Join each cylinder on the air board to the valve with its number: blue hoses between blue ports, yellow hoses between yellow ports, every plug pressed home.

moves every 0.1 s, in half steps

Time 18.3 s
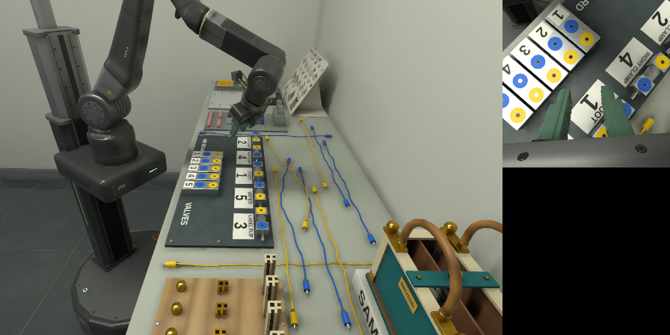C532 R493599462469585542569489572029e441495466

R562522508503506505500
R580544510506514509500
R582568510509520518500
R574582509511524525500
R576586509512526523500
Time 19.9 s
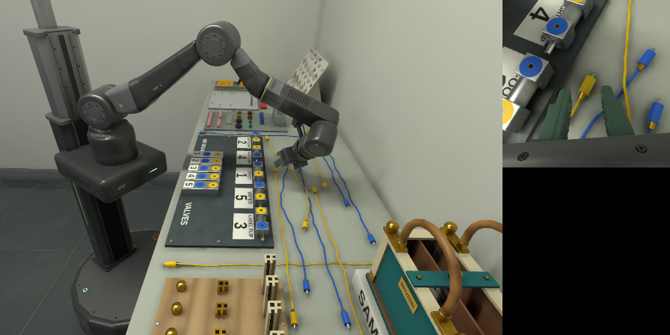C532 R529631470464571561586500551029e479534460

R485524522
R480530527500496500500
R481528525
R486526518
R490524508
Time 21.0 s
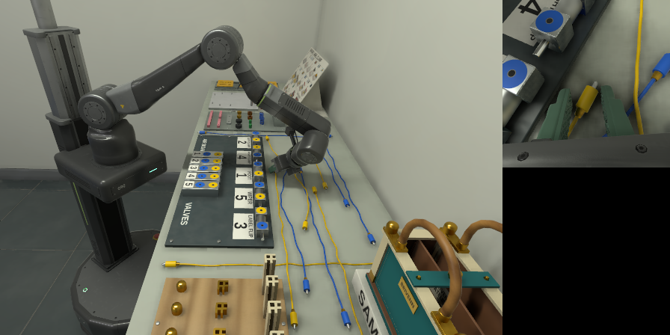C532 R526641476462570560585500553029e481537463

hold
hold
hold
hold
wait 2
R496482501
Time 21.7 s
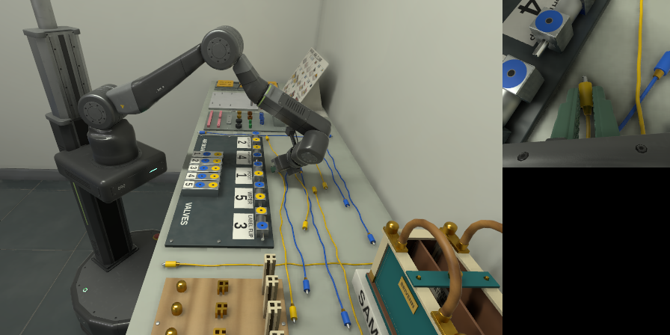C532 R526641476462570560585500553012e481537463

R493464503496500499500
R489444514480498500500
R483436525459498502500
R480442529440500502500
R481458523429504500500
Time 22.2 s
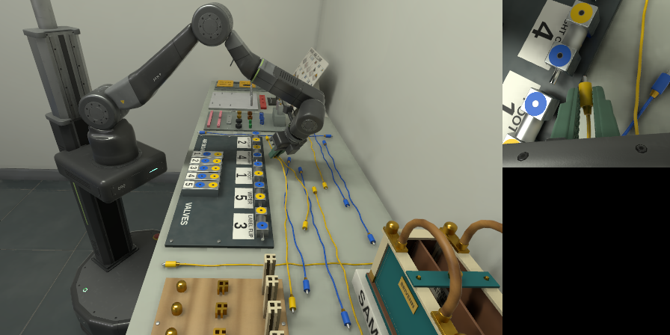C532 R523628481461584538585516551012e472522475

R484470521426504493500
R483472523427502485500
R480474527429500478500
R478476528433496470500
R475482532436492465500
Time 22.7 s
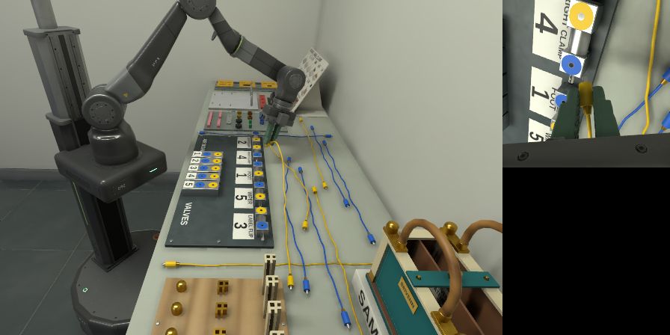C532 R518621487476594477590530532012e458510497

R475488536441486460500
R474496540448480455500
R471500545459472451500
R465508554473466452500
R462516558484464460500
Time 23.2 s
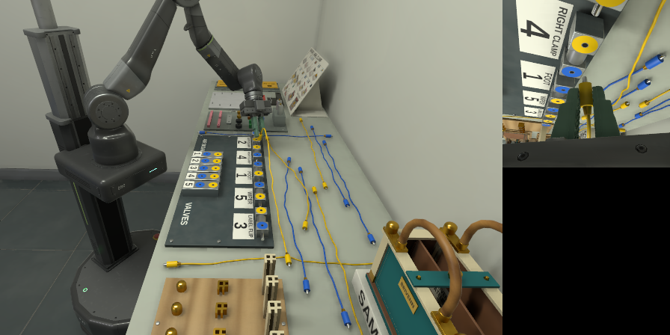C532 R511620500523576439590507542012e444505514

R474522538494476478500
R492524509499490494500
R507516485
R513504478
R507498485
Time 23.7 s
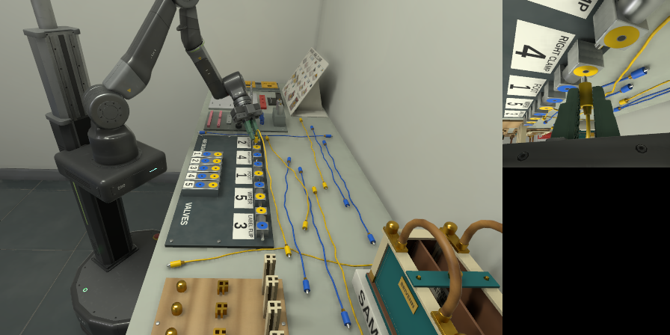C532 R509625503537571440585500552012e444506517

R501498494
hold
hold
hold
hold
R500504498500502498500
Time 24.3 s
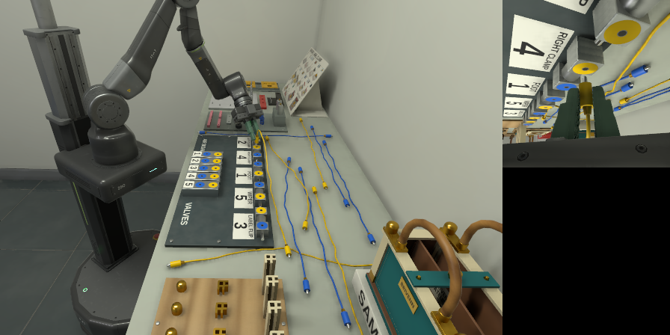C532 R509625502537571440585500552012e444506517

R502508498
R500508498500500498500
R498506500
R498506500
R500508500
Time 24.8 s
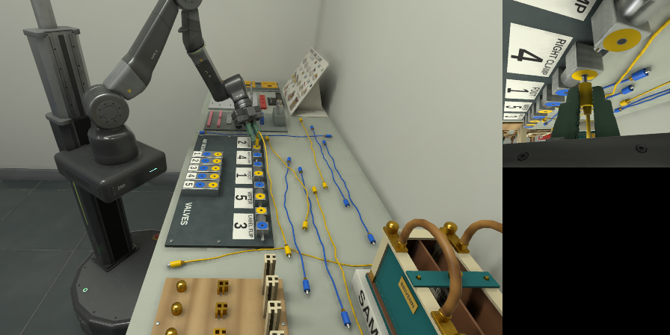C532 R509627502538571440586498552012e446507518

R500512498
R500516498
R501520496
R501522496
R501522496
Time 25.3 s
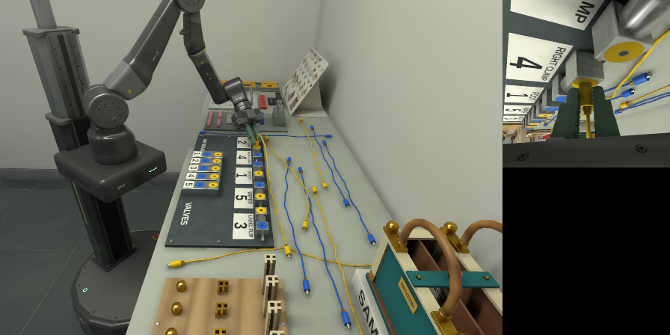C532 R509629502538570439586498551012e448509519

R501520496
hold
hold
R501512496502500500500
R498504498
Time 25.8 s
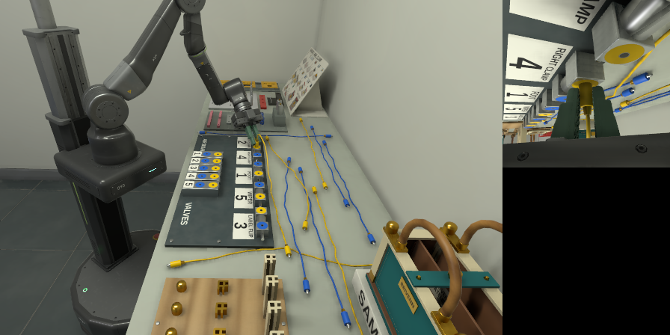C532 R509629502538569438586498551012e448510519

R498500498502500500500
R498496498
hold
hold
R498496500500500498510
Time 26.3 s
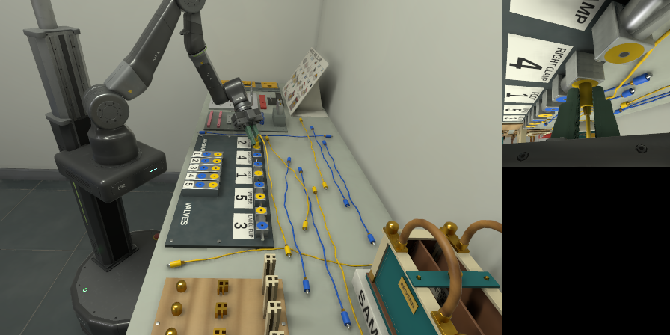C532 R509629502538569439586498551012e447509519

R498496500500500498509
hold
hold
hold
hold
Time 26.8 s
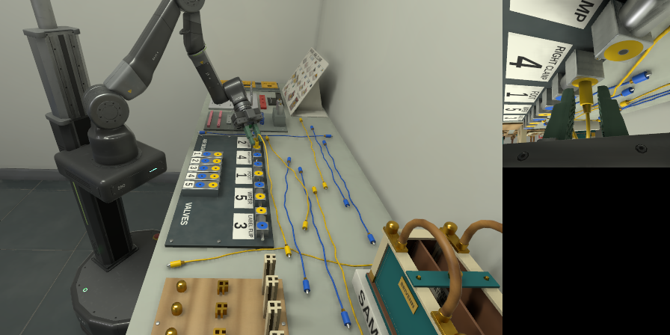C532 R509629502539569439586497551022e447509519

R498496500
R495484505
R492468509
R501444486500502500500
R513424454498504502500
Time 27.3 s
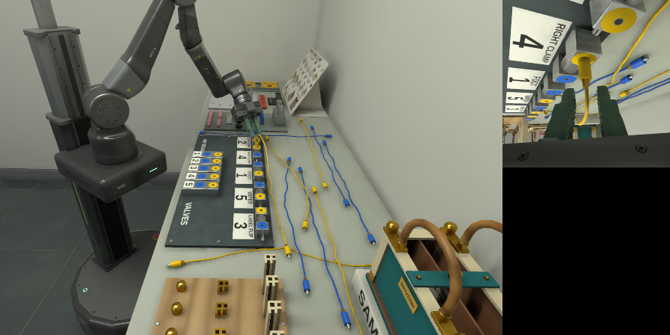C532 R510620501538569439586498551021e443505516

R528428422491496513500
R537444405484486527500
R539462408477474542500
R533476417473466554500
R528484422472462560500
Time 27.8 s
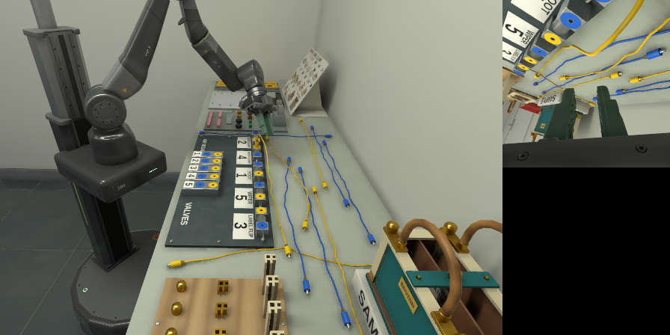C532 R519608478527569433568536564021e444500502

R528486422476460560500
R530488420480460561500
R530492420481460564500
R530498422485460564500
R530500422487460565500
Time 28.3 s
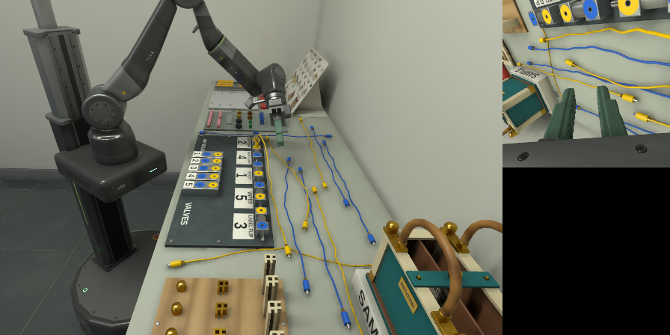C532 R527606456511569428508571570021e453504493

R530504422491458566500
R532506423493458566500
R532512423497458565500
R531520425501456566500
R531528429503454568500
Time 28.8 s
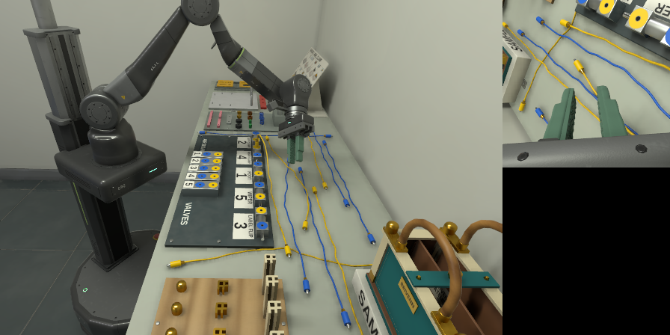C532 R536610435497570429440556557021e464513483

R530534433505454568500
R528542430509454567500
R526552430512456564500
R522558433511466549500
R516560440509478535500
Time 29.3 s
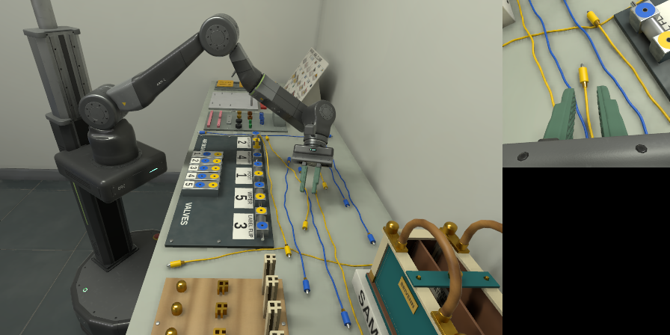C532 R544624416483571432405507530021e478531473

R506546458504490519500
R498530477500496508500
R496512491
R496502497500500500500
hold
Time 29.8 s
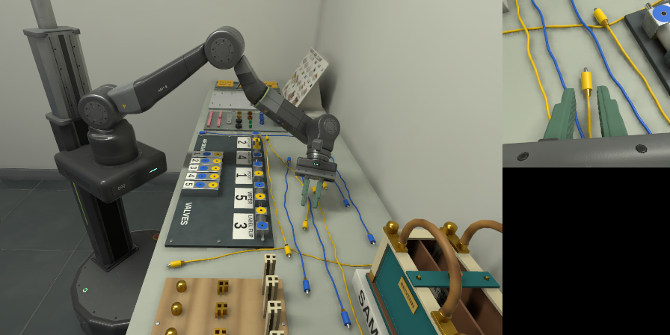C532 R545630412480571432404500528021e482538469

hold
R493512486
R489526471500498500500
R487530465
R490528469500498498500
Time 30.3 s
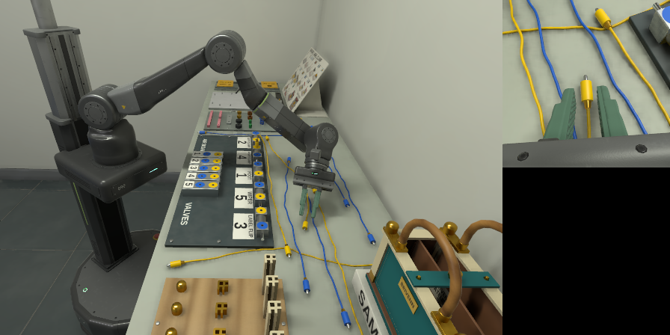C532 R543636406481571432404500527021e483540466

R492526480
R494524489
R497516495
R498510500
hold
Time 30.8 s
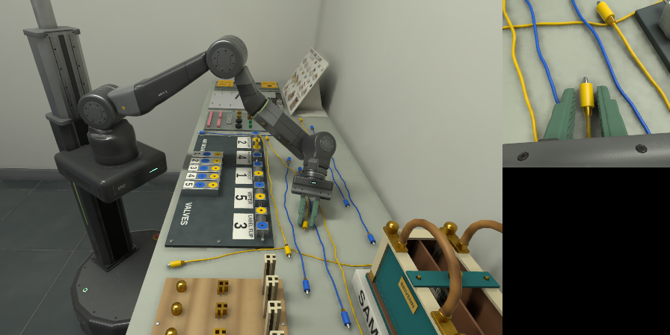C532 R542641404482571432404500526021e484543464

hold
R496500499502500500479
hold
hold
hold
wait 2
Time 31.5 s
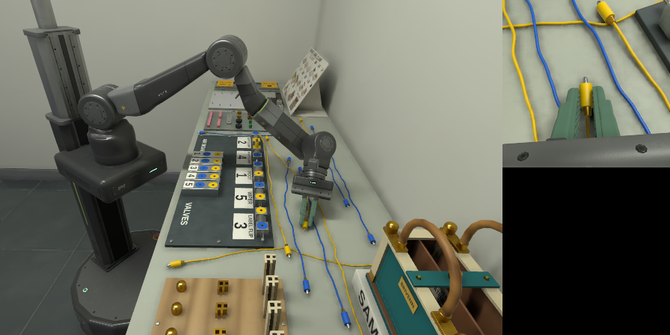C532 R542641404482571432403500526012e484543464

R496482501
R491462502502500498500
R478438506519506496500
R464426509538512491500
R459434510556514485500
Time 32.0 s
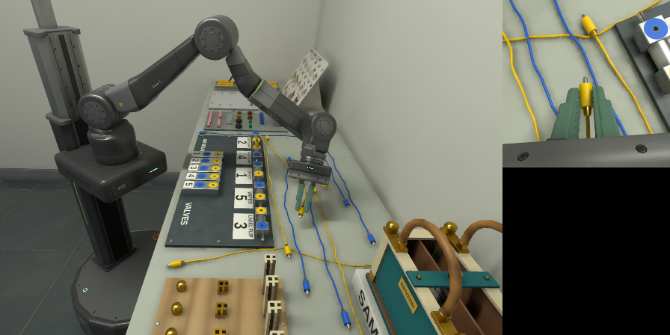C532 R537628406482584448405499531012e477531462

R459450510569514481500
R459462512572512476500
R454468515573512472500
R447478518572512467500
R445488520570514465500
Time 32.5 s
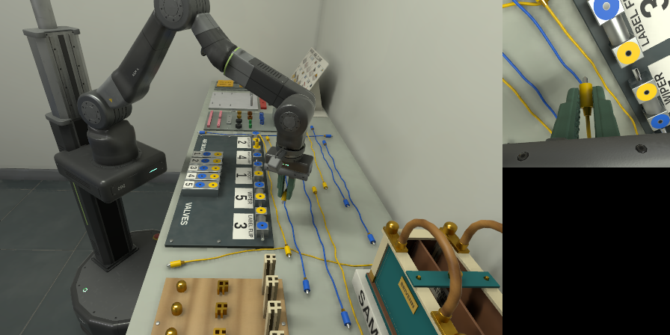C532 R525620410505599512409500541012e459513449

R443498519567518462500
R441506521565522462500
R436516524560528463500
R435524528553530470500
R457524540532520482500
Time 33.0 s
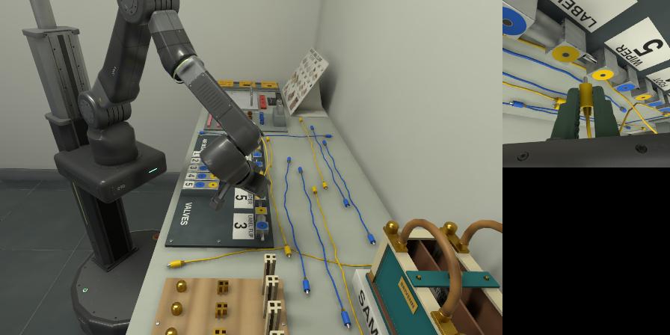C532 R509623416542574553421501562012e445508432

R485520552513508495500
R505512548
R510506531
R505500513
hold
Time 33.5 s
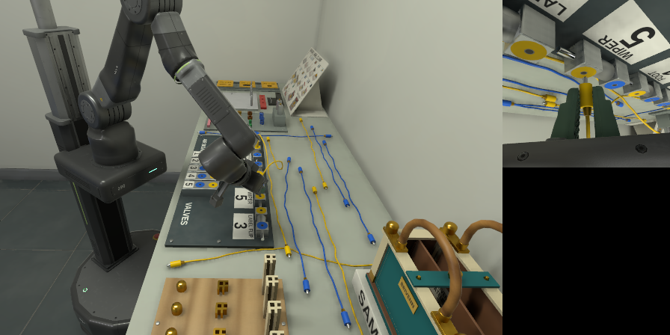C532 R511626425543572554422499563012e446508434

hold
hold
hold
R500502500
R502502500498500500500
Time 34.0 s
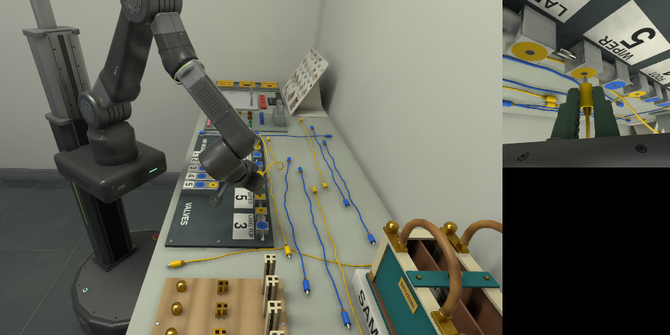C532 R511626424543572554422499563012e446508433

R502504502
R500504502
R498506500
R498506500
R498506502
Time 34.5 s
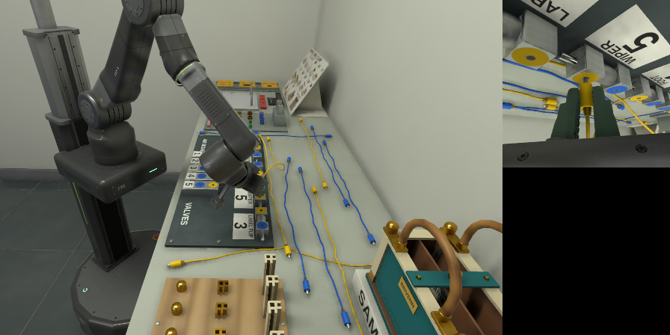C532 R511627425544572554422500563012e447509433

R498508502
hold
hold
hold
R498508502
R500514502
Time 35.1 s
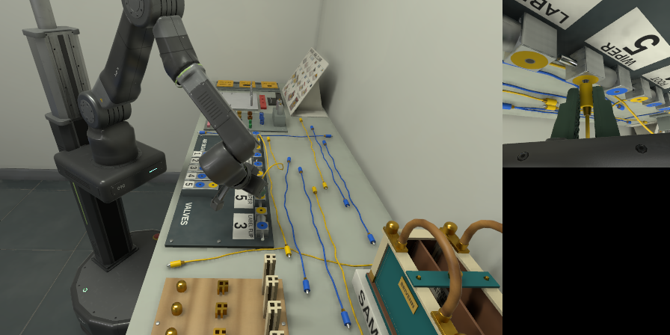C532 R511628425544572554422500563012e447510433

R500518502
R500522502
R499526504
R501526504
hold
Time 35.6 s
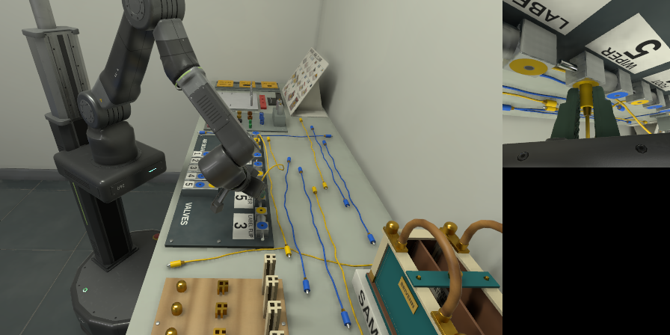C532 R511630425545571555422500563012e448511432

hold
R500512502498500502500
R500504500500500500500
R498500500
R498496500
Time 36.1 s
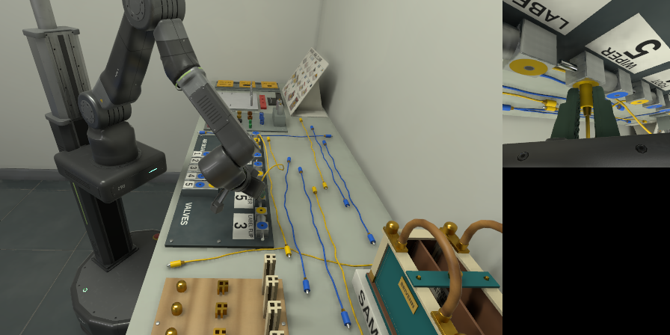C532 R511630425544571555422500563012e448511432

hold
hold
R500496500498500500510
R498496500498500500509
hold
hold
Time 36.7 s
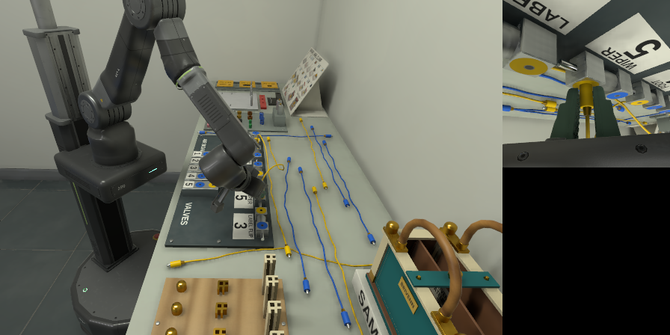C532 R511629425544571554422500563022e447510432

hold
hold
R496492499
R491478492
R491450496
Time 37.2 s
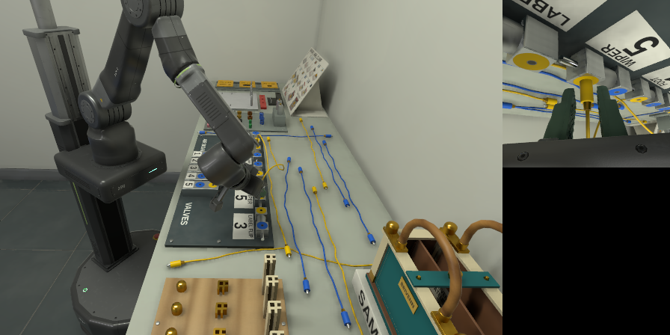C532 R510627424544571554422500563021e446509432

R499420514502502500500
R512410541508514510500
R523418560522530525500
R528434565531544537500
R528450563538550546500
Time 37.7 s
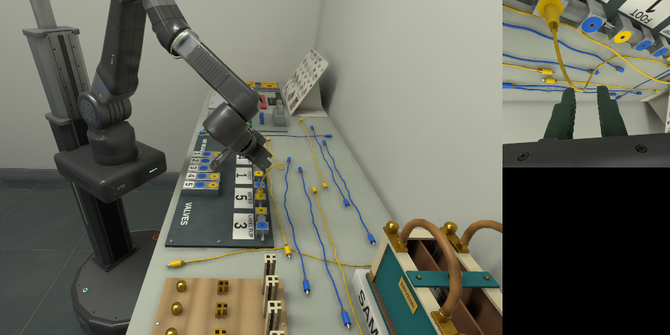C532 R514606434544571555438479576021e438498445

R526464564539552551500
R527474567539552551500
R529482567536552552500
R531490567536550556500
R531502567537550560500
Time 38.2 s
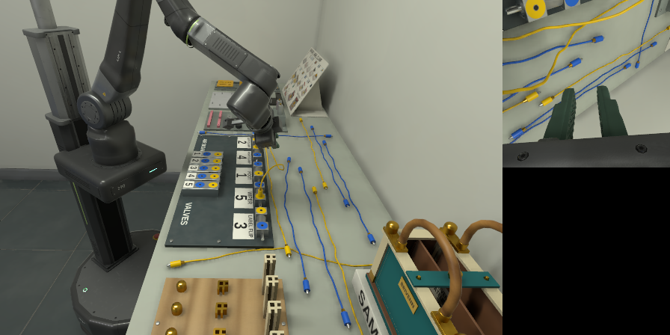C532 R523600452537571560499435576021e440497454

R529512567535552562500
R528522563532554564500
R527528558530554565500
R526538554527554569500
R525546550527556571500
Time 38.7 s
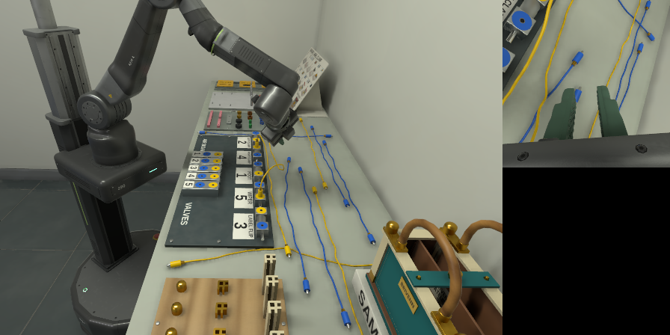C532 R531607469525571566571440538021e452503459

R524552545524558572500
R524558545520558573500
R523564547515550566500
R519568547510536551500
R513560539506520532500
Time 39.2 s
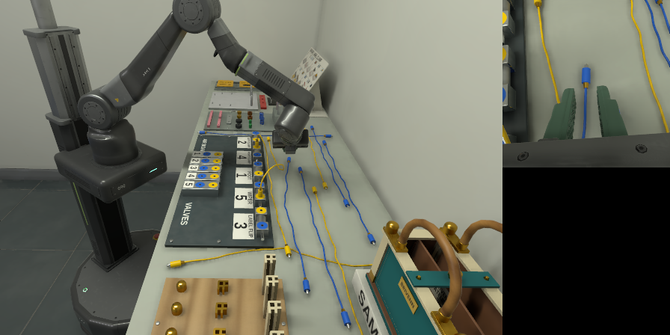C532 R538624482512571569599493490021e467517463

R505542525503508515500
R501522515
hold
hold
hold
hold
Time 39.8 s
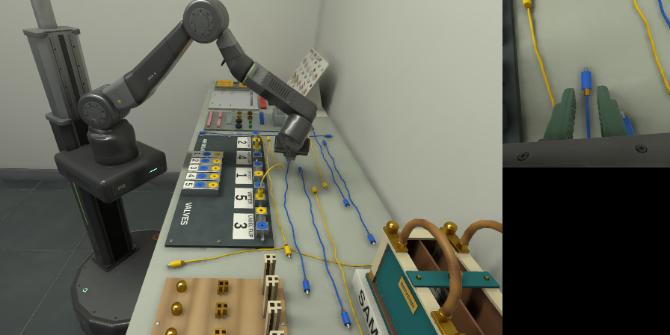C532 R539630486510571570599500486021e471521464

R499512514500502500500
R500524529
R501530535500502500500
R502528533500504498500
R500526522
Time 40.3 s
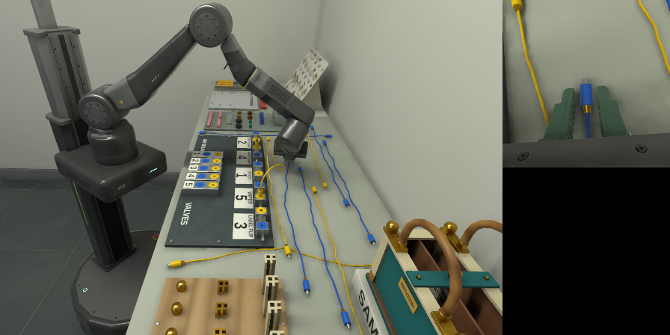C532 R540637493512571570599500484021e473524468

R498522510
R497516504
R498510502
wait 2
R498500500500500500479
hold
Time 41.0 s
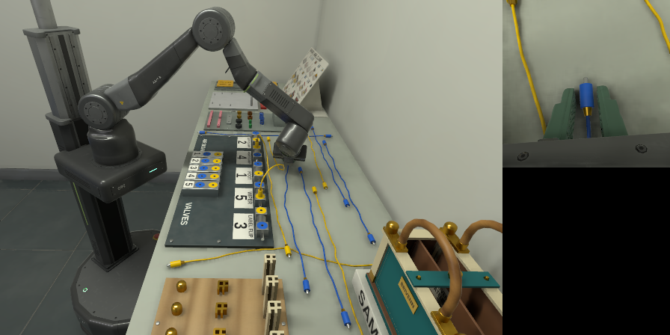C532 R540641494512571570599500484021e475527468

hold
hold
hold
hold
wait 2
R498482500
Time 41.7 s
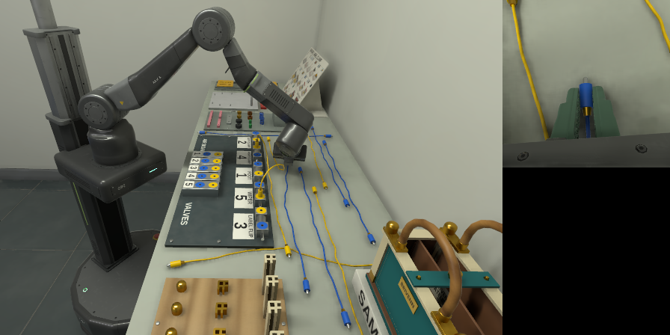C532 R540640494512571570599500484012e475527468

R495462497496500499500
R483438495480494500500
R473426491461488500500
R471432490443482501500
R473448491433480501500
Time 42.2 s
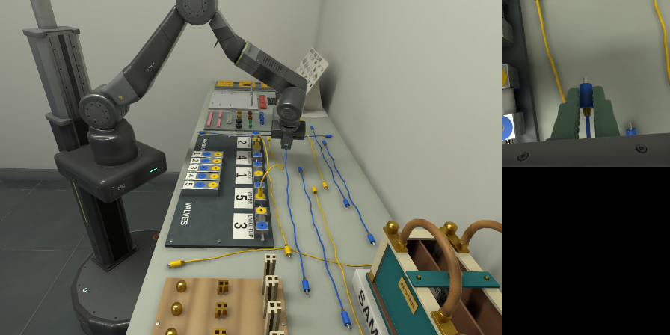C532 R535625492506589544600497494012e464512476

R475458491427482496500
R472460486426482491500
R467460483427480489500
R465464483429478486500
R461470482432474482500
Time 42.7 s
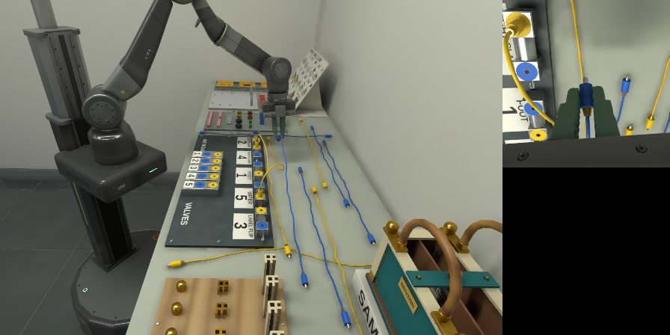C532 R527615488512598482598491517012e449501493

R455478479436470483500
R453488478444468485500
R453500478450466484500
R453510478458462485500
R453520480465462491500
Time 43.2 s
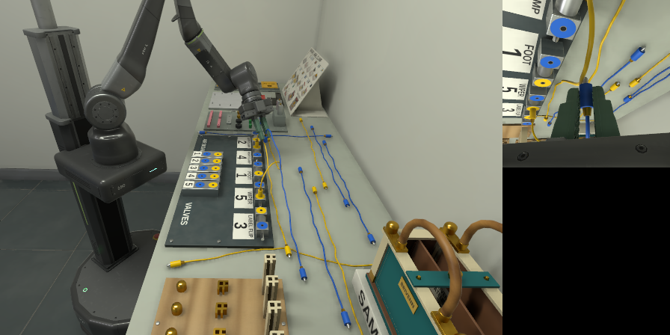C532 R515615483537576447586494551012e441497500

R451536478474464497500
R453548472481470502500
R473546460491482502500
R500534451498494502500
R513518458
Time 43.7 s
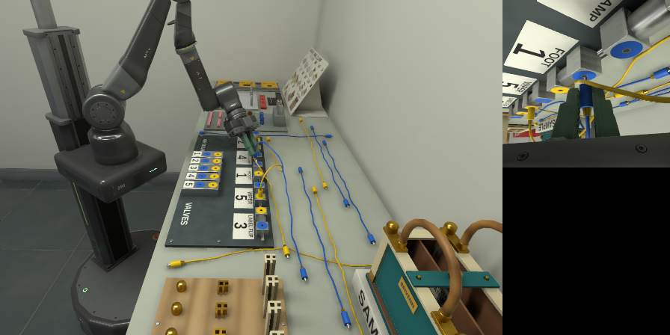C532 R508626473546571446575501566012e447501495

R515504475
R508498489
hold
hold
hold
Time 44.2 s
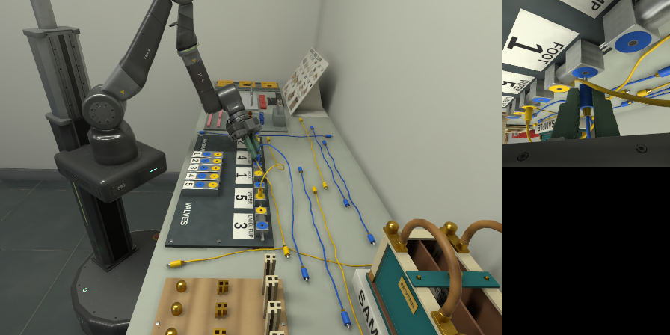C532 R510626471546571446575501566012e449501493

R498502498
R498504498
R498506500498498498500
R498510500
R498514498500500500500
